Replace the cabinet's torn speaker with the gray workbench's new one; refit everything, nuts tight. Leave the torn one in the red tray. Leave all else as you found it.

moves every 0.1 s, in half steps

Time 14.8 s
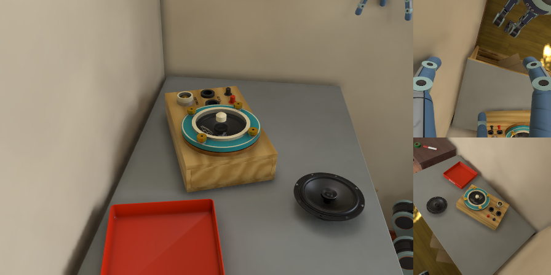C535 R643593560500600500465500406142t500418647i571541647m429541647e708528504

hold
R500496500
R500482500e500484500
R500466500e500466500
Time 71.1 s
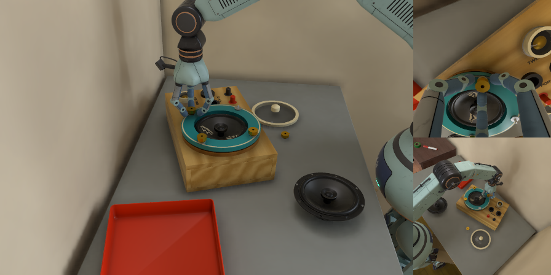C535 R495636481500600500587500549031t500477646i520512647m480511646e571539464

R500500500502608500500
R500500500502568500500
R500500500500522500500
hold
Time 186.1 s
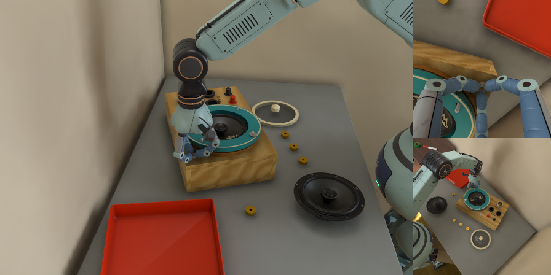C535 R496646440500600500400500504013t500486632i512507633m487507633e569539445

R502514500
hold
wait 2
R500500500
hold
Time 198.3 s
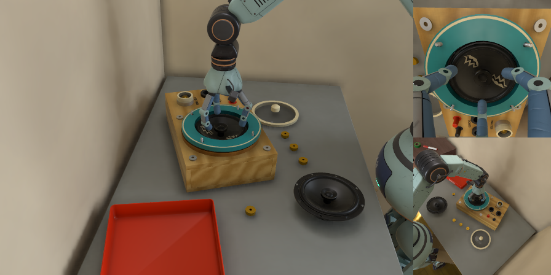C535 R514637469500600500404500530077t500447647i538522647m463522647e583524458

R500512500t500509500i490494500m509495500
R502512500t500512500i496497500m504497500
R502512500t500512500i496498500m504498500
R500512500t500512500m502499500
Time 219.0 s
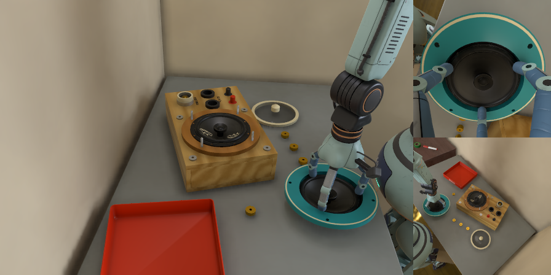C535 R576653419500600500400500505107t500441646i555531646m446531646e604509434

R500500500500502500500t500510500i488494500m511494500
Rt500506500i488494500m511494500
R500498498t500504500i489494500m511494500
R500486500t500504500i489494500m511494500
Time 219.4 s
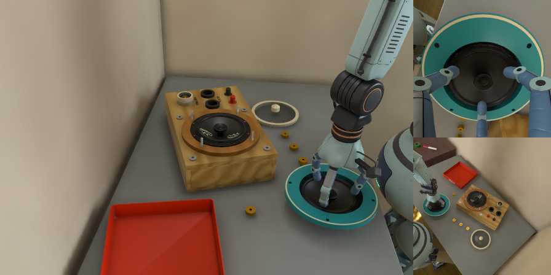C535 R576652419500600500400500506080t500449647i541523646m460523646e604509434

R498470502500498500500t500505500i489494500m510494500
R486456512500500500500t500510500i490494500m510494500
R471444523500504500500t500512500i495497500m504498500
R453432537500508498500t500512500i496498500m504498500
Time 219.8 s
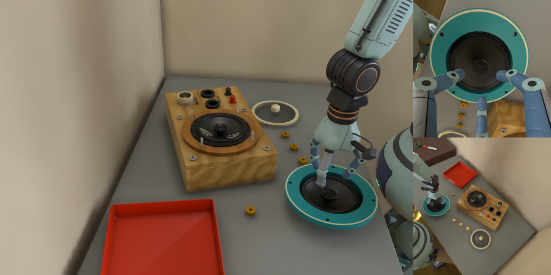C535 R572641423500600500400500508058t500461647i531518646m469518646e612505439

R437426548500508498500t500506499i491495498m509495498
R425432558500510500500t500520493i472484488m528484487
R420444562500510500500t500506499i494497499m506497499
R412460566502510500500t500516496i486492494m513492494
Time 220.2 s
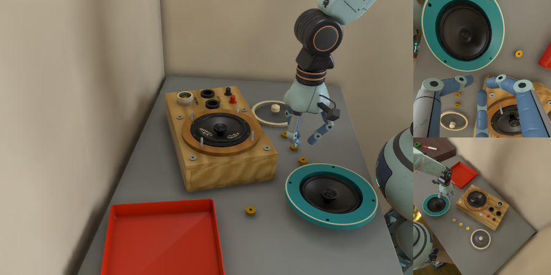C535 R555627436500600499401501515024t500475644i515509642m485509642e616503445

R410476570502510500500t500493504i514508506m485508506
R408488574502508500500t500492503
R406494574502508502500i514508505
R406500572502510502500
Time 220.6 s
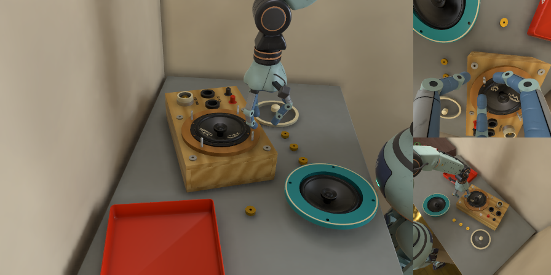C535 R535624452501600499402501522046t500469646i526515647m473515646e605508450

R408504570502510502500
R414508568502508502500
R425510558500508500500
R445510543500506500500
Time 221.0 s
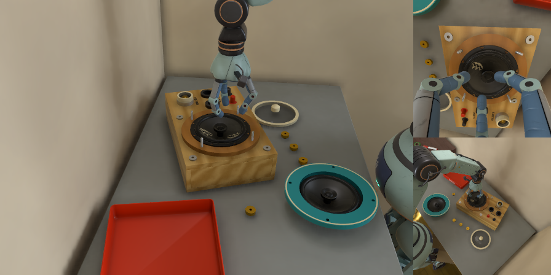C535 R517626466501600499404502528048t500468647i528516647m472516646e591517455

R465508527502504502500
R482502512
hold
hold
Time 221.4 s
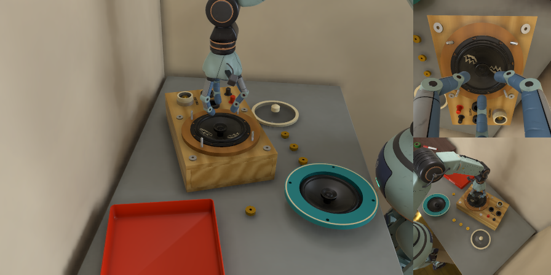C535 R514626469500600500404500529048t500468647i528516647m472516646e587520457

hold
R500512500
R500526500
R500540500
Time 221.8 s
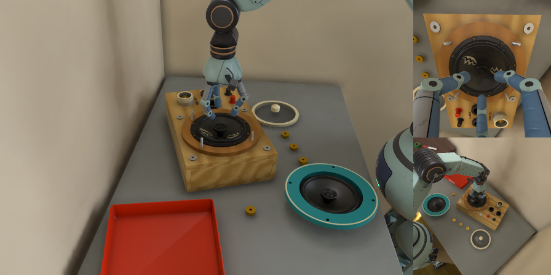C535 R514630469500600500404500529048t500468647i528516647m472516646e586521457

R500548500
R500552500
R500548500
R502542500
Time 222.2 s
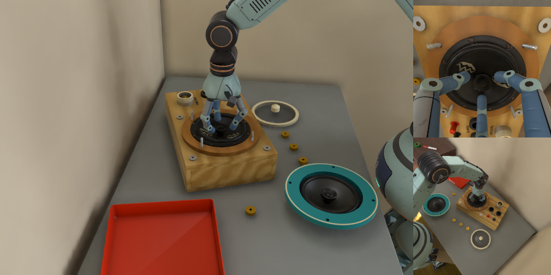C535 R514641468500600500404500529048t500468647i528516647m472516646e582525458

R500528500
R500514500
hold
hold
Rt500504500i495497500m504498500
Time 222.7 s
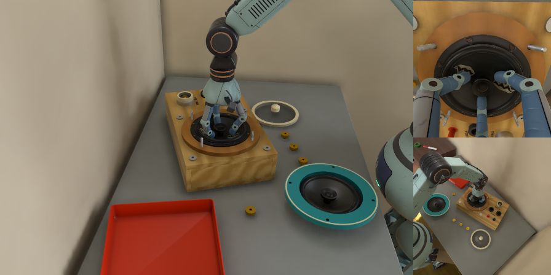C535 R514643469500600500404500529047t500469646i528516647m472516646e580527458

hold
Rt500504500i495497500m504498500
Rt500504500i495497500m504498500
Rt500504500i495497500m504498500
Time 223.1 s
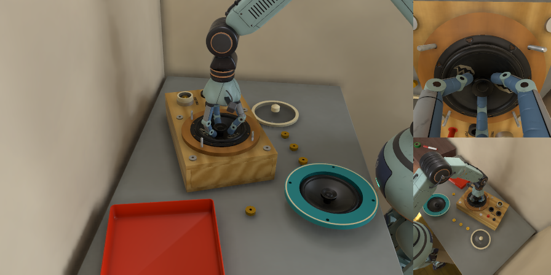C535 R514643468500600500404500529035t500475646i522513647m477513646e580527458

Rt500504500i495497499m504498500
Rt500504500i500500499m500501500
Rt500505498i492495496m507496497
Rt500515493i477487488m521488489
Rt500525486i466480477m532481478
Rt500525486i466480476m532482478
Rt500519490i474485484m525486485
hold
Rt500518491
hold
R500492500
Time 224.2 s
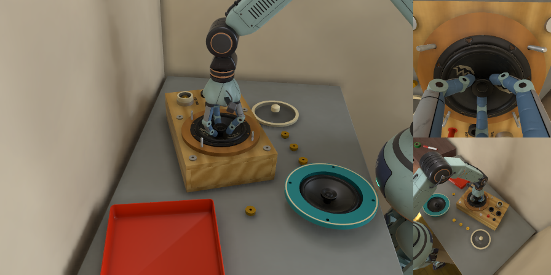C535 R514644468500600500404500529030t500478646i520511646m479511646e580527458

R500478500
R500458500t500520490i472484483m527486484
R500440500t500523488i469482479m530484481
R500424498t500526486i466481476m533482478
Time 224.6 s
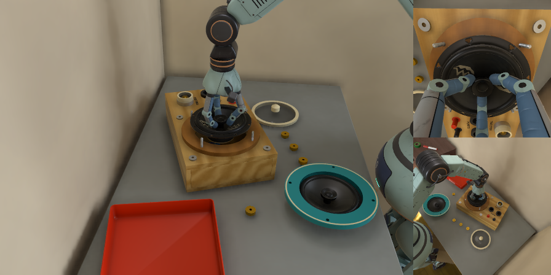C535 R514635468500600500404500529029t500478646i520511646m480512646e583524458

R498416494t500527485i465480474m534481476
R493422480
R487436458
R478452437
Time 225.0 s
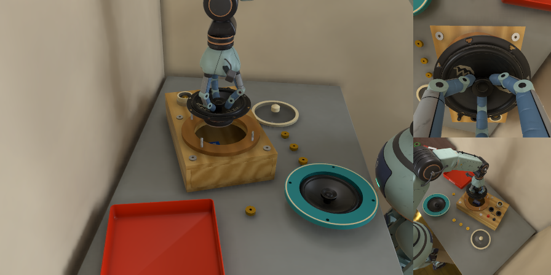C535 R512620462500600500404500530029t500478646i519511646m480511646e588519455

R472468419
R470480409
R468486407
R468488407
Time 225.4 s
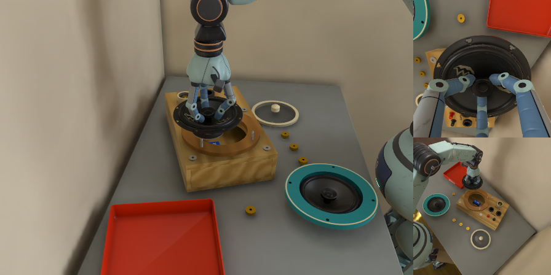C535 R504617442500600500404500529029t500478646i519511646m480511646e585521447

R470490407
R470492407
R470496407
R470504409
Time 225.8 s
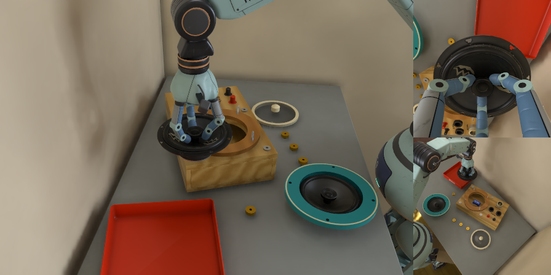C535 R497617421501600500404500529029t500478646i519511646m480511646e579528438

R470518413
R472532415
R474544419
R474552425
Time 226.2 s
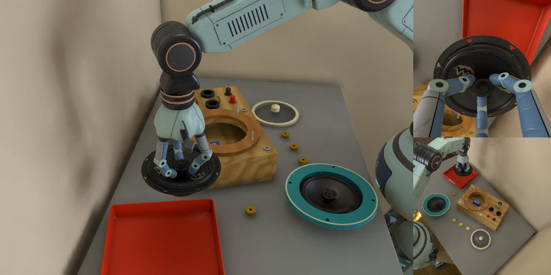C535 R491626403501600500404501529029t500478646i519511646m480511646e572539428

R476556431
R478556437
R483548448
R489538466
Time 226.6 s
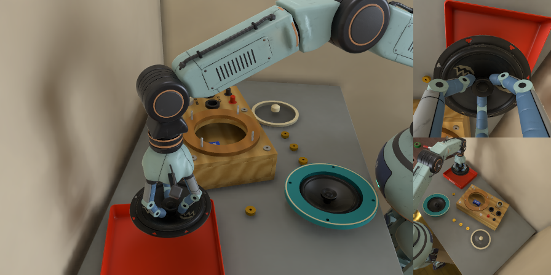C535 R486638390501600500404501529029t500478646i519511646m480511646e565554420

R496528484
R500514496
hold
hold
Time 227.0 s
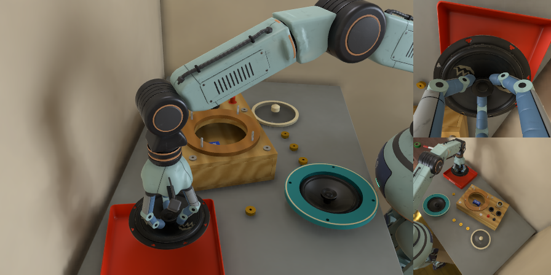C535 R486642388500600500404500529029t500478646i519511646m480511646e564558418

hold
hold
hold
R502492502
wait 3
